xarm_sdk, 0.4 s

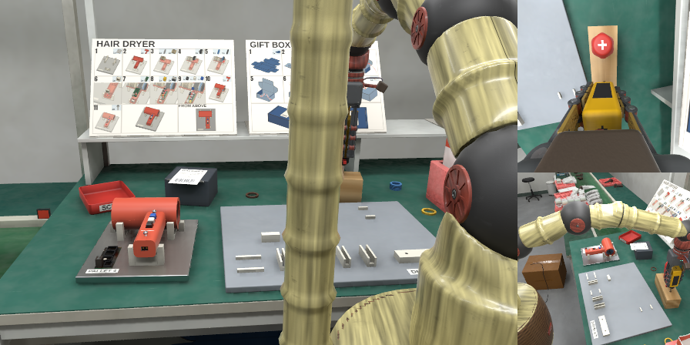R 833 107 152, 2 2 -100, 100 5 2, 41. Base. Camera -377 196 475, 94 11 -32, 12 -99 1
arm.set_servo_cartesian([832.9, 106.9, 151.6, 179.1, -0.9, 92.9])
arm.set_gripper_position(266)
base.move(0.0, 0.0, 0.0)

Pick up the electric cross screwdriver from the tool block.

arm.set_servo_cartesian([831.9, 107.7, 221.8, 179.1, -0.8, 93.4])
arm.set_gripper_position(205)
base.move(0.2, 0.0, 0.0)
